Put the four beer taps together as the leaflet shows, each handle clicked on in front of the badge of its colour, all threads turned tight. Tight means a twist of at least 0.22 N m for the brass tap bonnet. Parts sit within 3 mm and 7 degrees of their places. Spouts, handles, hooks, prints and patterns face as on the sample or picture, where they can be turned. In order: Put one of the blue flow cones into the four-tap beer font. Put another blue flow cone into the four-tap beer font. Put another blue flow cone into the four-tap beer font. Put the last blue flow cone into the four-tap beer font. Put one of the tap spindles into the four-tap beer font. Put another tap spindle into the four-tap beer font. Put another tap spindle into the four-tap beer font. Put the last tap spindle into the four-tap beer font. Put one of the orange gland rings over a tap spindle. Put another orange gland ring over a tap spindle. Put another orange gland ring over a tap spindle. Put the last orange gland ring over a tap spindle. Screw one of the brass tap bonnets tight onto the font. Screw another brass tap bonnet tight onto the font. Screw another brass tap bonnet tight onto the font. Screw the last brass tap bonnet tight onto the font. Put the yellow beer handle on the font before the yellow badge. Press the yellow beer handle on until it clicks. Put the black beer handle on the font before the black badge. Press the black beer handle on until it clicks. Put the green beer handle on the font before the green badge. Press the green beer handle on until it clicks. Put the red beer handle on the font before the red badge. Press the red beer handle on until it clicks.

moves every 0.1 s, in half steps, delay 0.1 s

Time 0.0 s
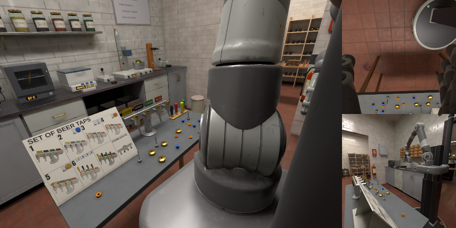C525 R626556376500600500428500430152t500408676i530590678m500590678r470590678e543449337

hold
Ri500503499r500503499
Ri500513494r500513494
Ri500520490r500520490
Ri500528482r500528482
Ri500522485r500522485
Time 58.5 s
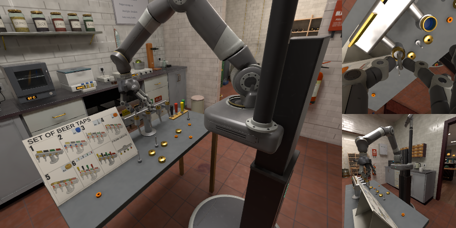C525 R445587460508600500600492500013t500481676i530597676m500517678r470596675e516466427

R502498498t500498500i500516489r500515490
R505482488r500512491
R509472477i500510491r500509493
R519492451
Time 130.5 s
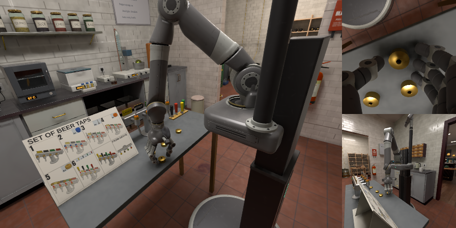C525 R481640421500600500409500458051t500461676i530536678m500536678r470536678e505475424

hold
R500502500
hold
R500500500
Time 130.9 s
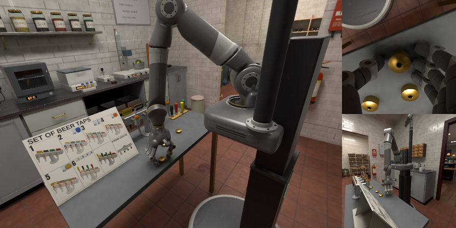C525 R481643421500600500409500458051t500461676i530536678m500536678r470536678e503477423

Rt500504500i500496500m500496500r500496500
Rt500512500i500488500m500489500r500488500
Rm500489500
Rt500501500i500499500m500499500r500499500
Rt500501499i500502500m500500499r500502500
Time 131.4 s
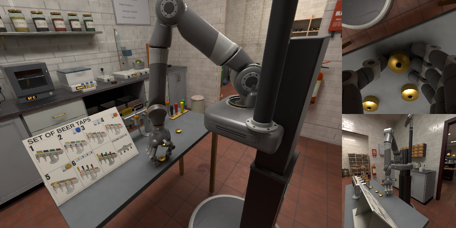C525 R481643421500600500409500458037t500468676i530527678m500529678r470527678e503477423

Rt500504498i500502499m500498499r500502499
R500498500t500506498i500499499r500499499
R500486502t500507498i500497499m500495499r500497499
R498470504
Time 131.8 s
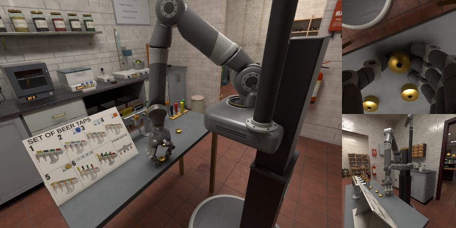C525 R481642421500600500409500458038t500469675i530528677m500530678r470528677e503477423

R491446509500498500500t500505499m500494499
R485428517500494500500i500498500r500498500
R481428523500484500500
R478438527500472500500m500492498
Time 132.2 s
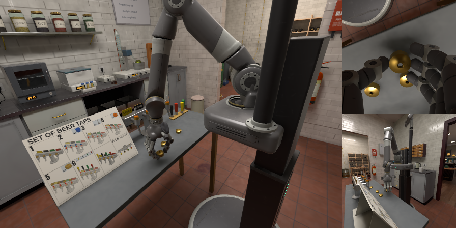C525 R479631423500600500410500456037t500471675i530526677m500531678r470526677e512469426

R478450525500466498500r500499500
R481458521500464498500i500499500
R483460519500464500500
R485458519500464500500t500505499
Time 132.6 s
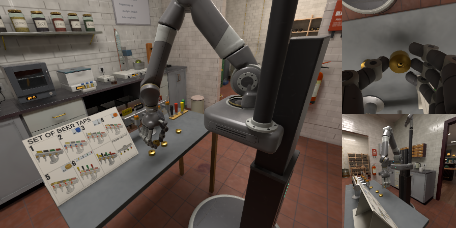C525 R474619428500600500424500435036t500471675i530525677m500531678r470525677e521463433

R485456517498466500500
R485456517498466500500
R487458517500464500500
R485456515500464500500
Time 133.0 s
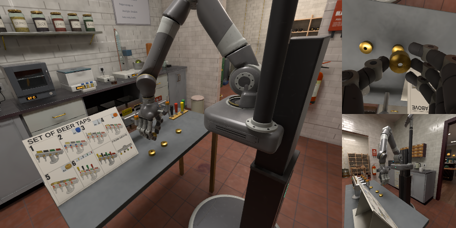C525 R471610432500600500444500417036t500471675i530524677m500531678r470524677e528460437

R487456513500466500500
R487456515500466500500
R485456515500464500500
R487456515500464500500
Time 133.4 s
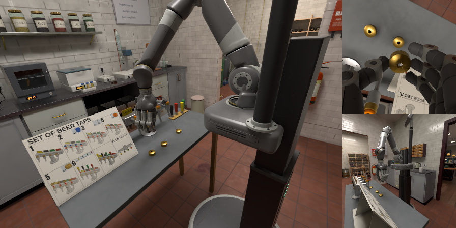C525 R468600436500600500469500405036t500471675i530524677m500531678r470524677e534457439

R485456517500464500500
R485458517500466500500
R483460517500466500500
R483460519500464498500
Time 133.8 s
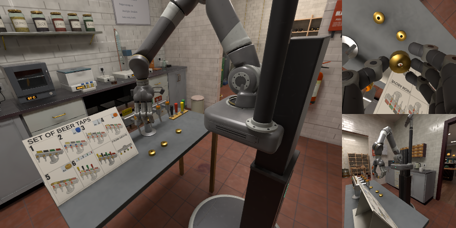C525 R465590439500600500497500400036t500471675i530524677m500531678r470524677e539456440

R481460523500464498500
R478464525500466500500
R474468525500466500500
R472472526500464500500
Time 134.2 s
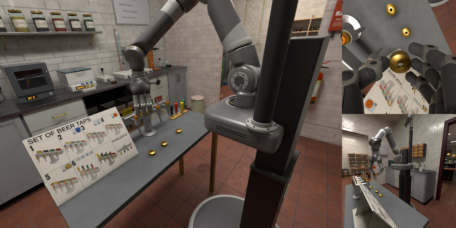C525 R460581444500600500524500403036t500471675i530524677m500531678r470524677e541456442

R470478530500464500500
R466482536500466500500
R459490544500474500500
R455498547500482500500
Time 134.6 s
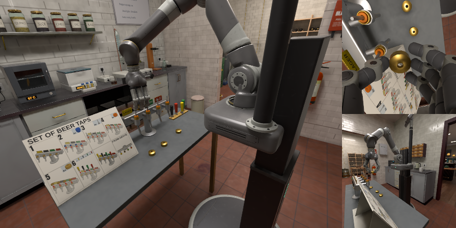C525 R453576451500600500550500413036t500471675i530524677m500531678r470524677e539458447

R464508536
R477514523502498502500
hold
R498502502m500491498r500499500
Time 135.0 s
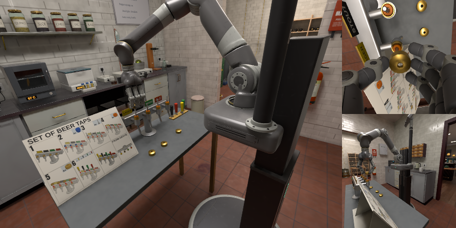C525 R446578459500600500557500418036t500471675i530524677m500531678r470524677e533464453

R500500500500500500500
hold
hold
R502516500
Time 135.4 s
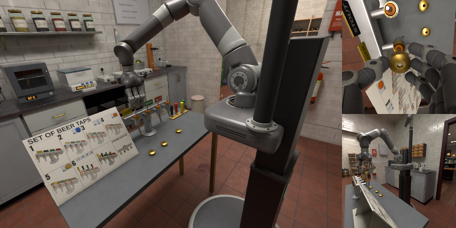C525 R445578459500600500557500418036t500471675i530524677m500530678r470524677e533464453

R502530502
R500530504
R500522502
R502520500
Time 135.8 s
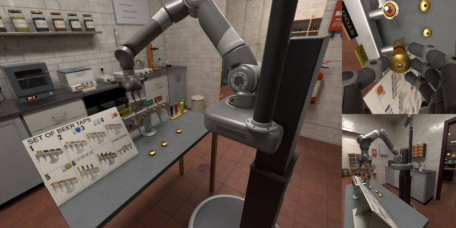C525 R445583460500600500557500418036t500471675i530524677m500530678r470523677e531466454

R502522500
R500530500
R500538500
R500534500
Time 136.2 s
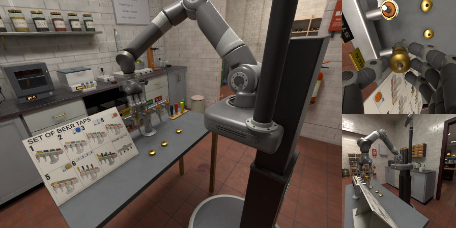C525 R445589460500600500557500418036t500471675i530524677m500530678r470523677e529468456

R500522500
hold
R502502500
hold
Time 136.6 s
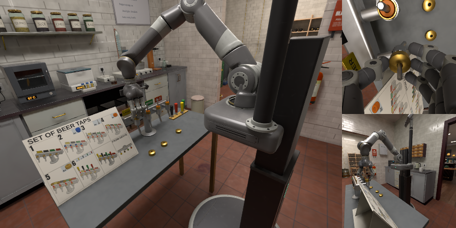C525 R445594460500600500557500418036t500471675i530524677m500530678r470523677e528470457

hold
R500500500500526500500t500507499i500499500m500491498r500499500
R502502500500558500500t500508499i500498500m500490498
R502502500500582500500
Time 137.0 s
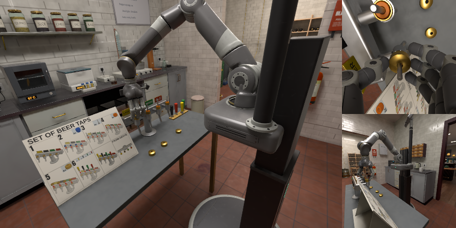C525 R445594460500600500544500410036t500471675i530524677m500530678r470523677e527470457

R502500500500596500500t500509498i500498500m500489498r500498500
R504502498500604500500i500498500
R504502498500606500500m500488497r500498500
R504502498500604500500
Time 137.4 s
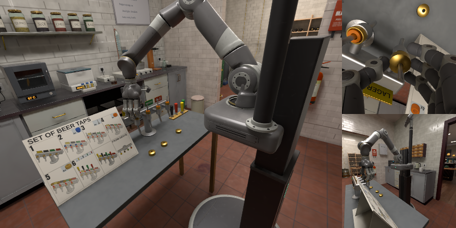C525 R446594460500600500472500404035t500471676i530522677m500530678r470521677e526468451

R502502498500604500500
R502502498500606498500
R502502498500606498500
R502502498500604500500
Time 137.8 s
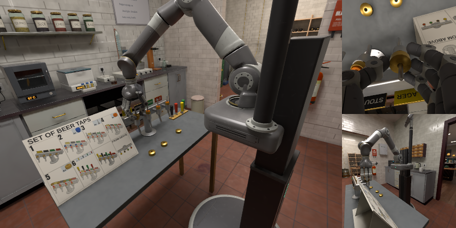C525 R446594460500600500411500455035t500472676i530521677m500530678r470521677e524466445

R502502498500604500500
R502502498500604500500
R502502498500604500500
R502502498500606498500
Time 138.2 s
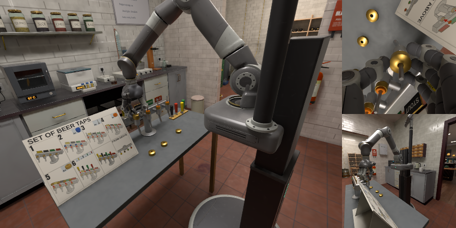C525 R446594459499600500406500533035t500472676i530521677m500531678r470521677e522465438

R500502498500606498500
R500502498500606500500i500499500m500486497
R502502498500604500500
R502502500500604500500
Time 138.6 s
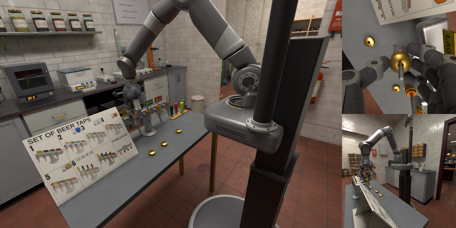C525 R446594459500600500459500591035t500472676i530521677m500531678r470521677e519464431

R500502500500604500500
R502502500500606498500
R502502500500606498500
R500502500500604500500
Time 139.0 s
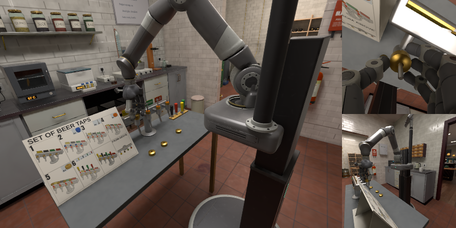C525 R445594459500600500538500592035t500472676i530520677m500530678r470521677e516465424

R502502500500604500500
R502502500500604500500
R500502500500606500500
R502502500500606500500
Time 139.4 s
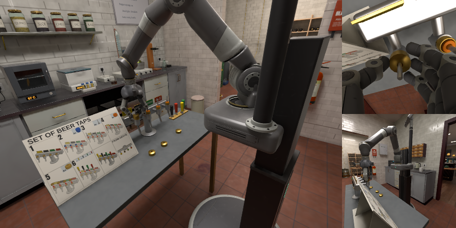C525 R445594459500600500593500536035t500472676i530520677m500530678r470521677e513467417

R502502500500604500500
R502502500500604500500
R502502500500602500500
R502502500500590500500
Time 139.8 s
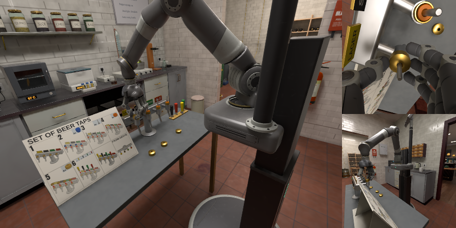C525 R445594460500600500590500457035t500471676i530520677m500530678r470521677e510469410

R502502500500578500500
R504502500500570500500e479528457
R504504500500558498500e468548434
R504502500500546498500e461564419
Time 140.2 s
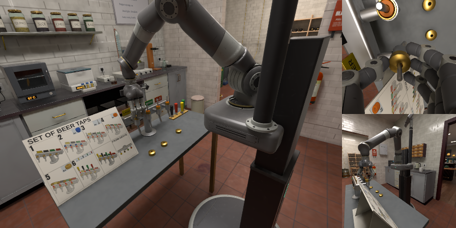C525 R445594460500600500551500414035t500471676i530520677m500529678r470521677e506474401

R504502500500542500500e457580415
R504502500500542500500e457594417
R502502500500536500500e462598432
R502502500500520500500
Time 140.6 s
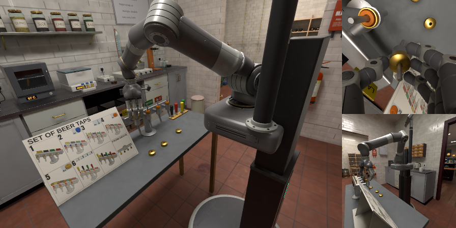C525 R445594460500600500520500402035t500471676i530520677m500529678r470521677e497490383

hold
hold
hold
R502502500500496498500t500507498m500492498e494514496
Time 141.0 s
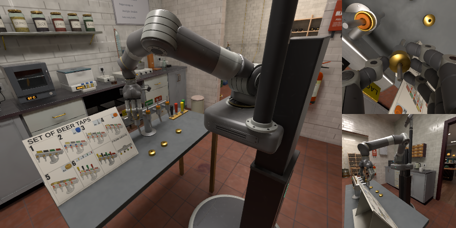C525 R445594460500600500515500401035t500471676i530520677m500529678r470521677e495497379

R502502500500492500500t500502500m500498500e494518492
R502502500500486500500t500499500i500501500m500501500r500501500
R502500500500474500500t500497500i500503500m500502500r500503500
R500502500500440500500t500496500i500504500m500503500r500504500
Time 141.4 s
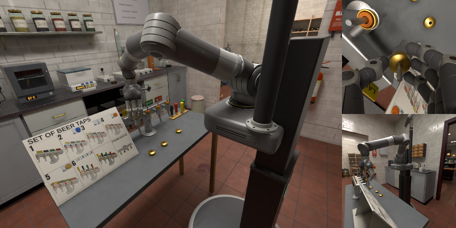C525 R446594460500600500523500403037t500470676i530520677m500531679r470521677e494499378

R498502500500408500500t500495500i500506500m500505500r500506500
R498498500500396500500t500494500i500511501m500505500r500510501
R498498498500392500500t500496500i500510501m500502500r500509501
R498498498500392500500r500507501
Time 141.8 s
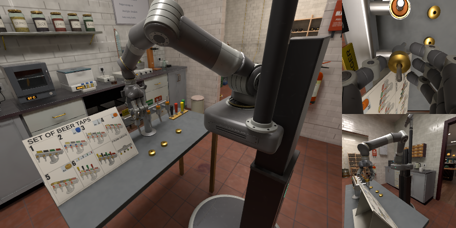C525 R445595460500600500580500440048t500465676i530529677m500535679r470529677e497490384

R500498498500392500500i500504501
R500500498500392500500r500502500
R500500498500392500500
R500498498500392500500r500501500
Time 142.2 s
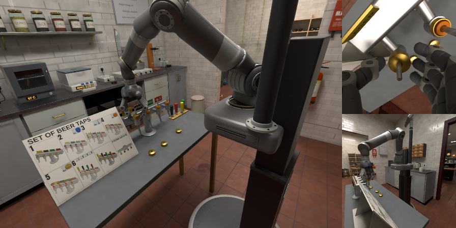C525 R445595459500600500598500520049t500463676i530534678m500535679r470534678e502480393

R502498498500394500500
R504500498500394500500
R502500498498392500500
R502498500498394500500e516480537
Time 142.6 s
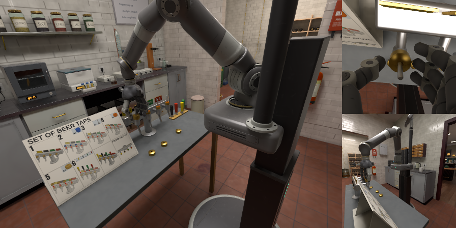C525 R446595459500600500551499586049t500463676i530534678m500535679r470534678e507473402

R502498500500394500500
R502500498500392500500
R504500500498392500500
R504500504498394500500
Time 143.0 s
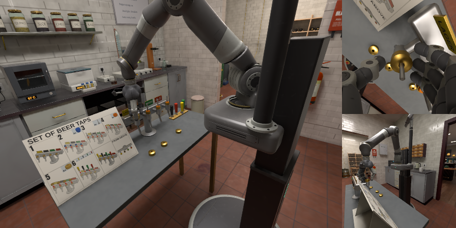C525 R446594458500600500470500595049t500463676i530534678m500535679r470534678e511468411

R502500502500394500500
R502500500500392500500
R502500502500392500500
R502500504498392500500e510494531
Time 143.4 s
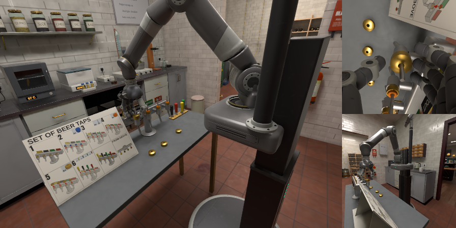C525 R446594459500600500409500542049t500463676i530534678m500535679r470534678e515466420

R502500502498394500500
R500500502500394500500
R500500502500392500500
R500500502500392500500
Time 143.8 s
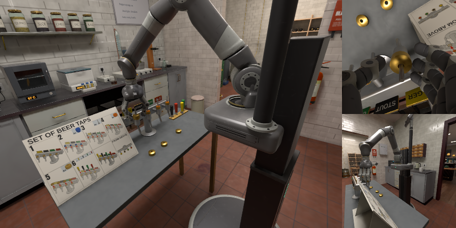C525 R446594459500600500408500461049t500463676i530534678m500535679r470534678e517465427

R498500502500392500500
R498500502500394500500
R498500502500394500500
R498500502500392500500e509504525
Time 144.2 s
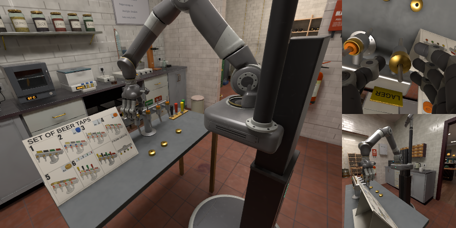C525 R446594460500600500467500406049t500463676i530534678m500535679r470534678e520465434

R498500500500392500500
R498500498500392500500
R498500500500400500500
R500500502500440500500
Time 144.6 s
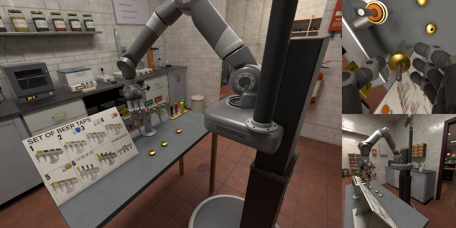C525 R445594460500600500548500412049t500463676i530534678m500535679r470534678e522466440

R500498500500480500500
hold
hold
Rt500505500i500495500m500495500r500496501
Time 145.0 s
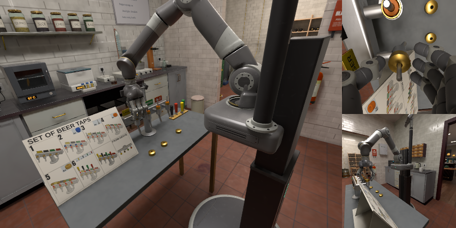C525 R445594460500600500563500422049t500463676i530534678m500535679r470534678e523466443

Rt500506500i500489500m500488500r500489501
Ri500494500m500494500r500490500
R500500500t500506500i500494500m500498500r500494500
Rt500506500i500497500m500500499r500497500
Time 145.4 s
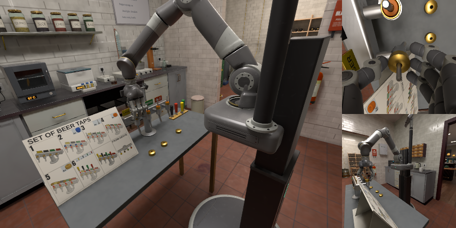C525 R445594460500600500563500422038t500468676i530527678m500530679r470525679e523466443

Rt500503498i500498499m500495498r500498499
Rt500506498i500497499m500492498r500496499
Rt500510496i500495498m500489497r500494498
R500500500500504500500
R500500500500528500500t500511497i500496499m500489498r500496499
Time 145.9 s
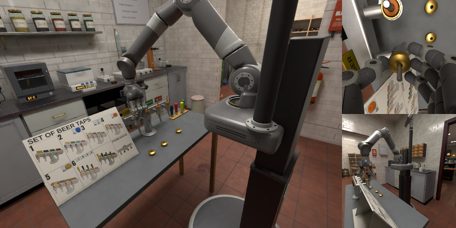C525 R445594460500600500562500422036t500471676i530523677m500530678r470521678e523466443

R502500500500556500500
R502498500500580500500
R504500500500596500500i500499500m500488497r500499500
R504500498500604500500i500499500m500487497e490496465
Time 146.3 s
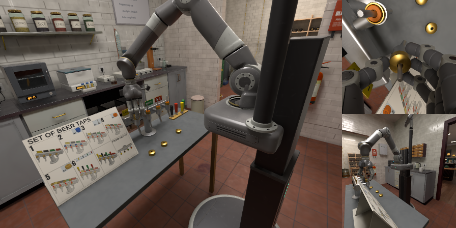C525 R445594460500600500528500404035t500472675i530519676m500530679r470518677e522466440

R504500498500606500500
R504500498500606500500
R504500498500606500500
R504500498500606500500
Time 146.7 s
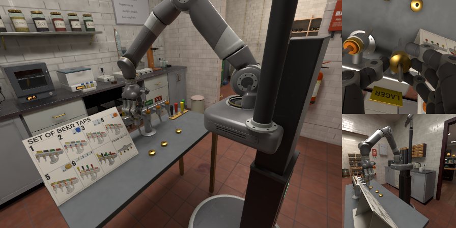C525 R446595460500600500450500414035t500472675i530518676m500530679r470517677e520465433

R504500498500606498500
R502500498500606498500
R502500498502606500500e484502459
R502500496502606500500
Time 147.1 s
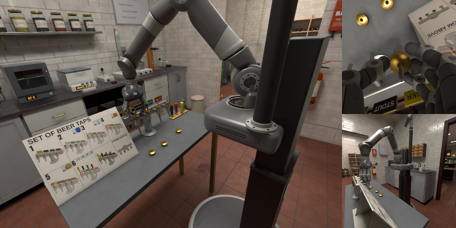C525 R446595459500600499402500478035t500472675i530518676m500531679r470517677e517465427

R502500496500606500500
R502500498500606500500
R500500498500606498500
R500500498500606498500
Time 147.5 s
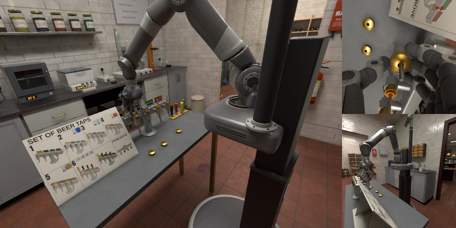C525 R446595459499600500418499557035t500473675i530518676m500531679r470517677e514466419

R500500500500606500500
R502500500500604500500e482514459
R502500500500604500500
R500500500500606500500
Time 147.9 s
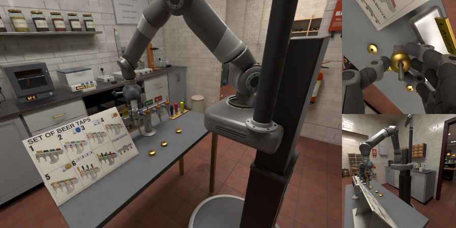C525 R445595459500600500485500599035t500473675i530518676m500531679r470517677e511469411

R502500500500606500500
R502500500500606500500
R502500500500606500500
R502500500500606500500
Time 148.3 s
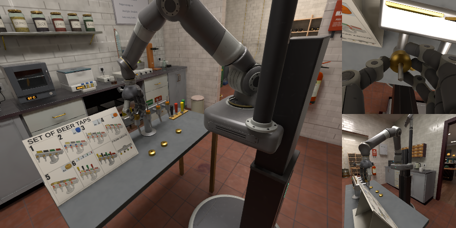C525 R445595459500600500562500578035t500473675i530518676m500531679r470517677e507473402

R502500500500606500500e477536455
R502500500498606500500
R502500500498606500500
R504500500500606498500
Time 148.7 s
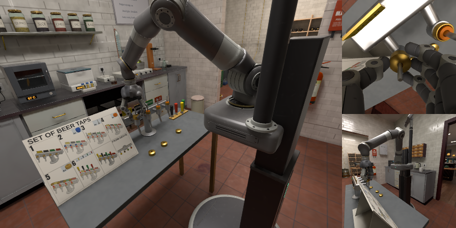C525 R445595459500600500600500508035t500472676i530518676m500530679r470517677e502480393

R504500500500606498500
R504502500500606500500
R504502500500606500500
R504500500500604500500
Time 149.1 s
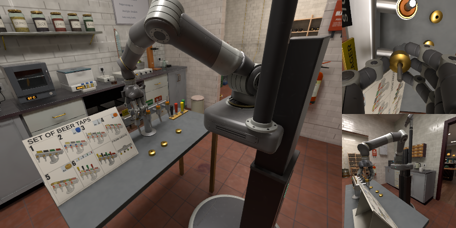C525 R445595460500600500573500432035t500472676i530518676m500530679r470517677e498490384

R504500500500598500500
R504500500500560500500
R502500500500520500500
hold
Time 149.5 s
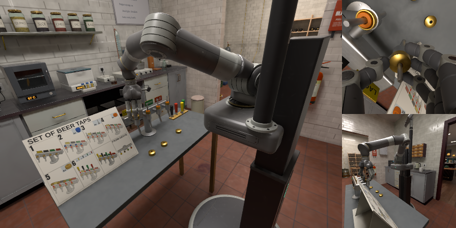C525 R445595460500600500516500401035t500472676i530518676m500530679r470517677e494499378

hold
R502500500498496498500t500508498m500490497r500499500e496510498
R502500500498492498500t500503499m500497499r500499500e494516496
R502500500500486500500t500499500i500501500m500501500r500501500e496516492
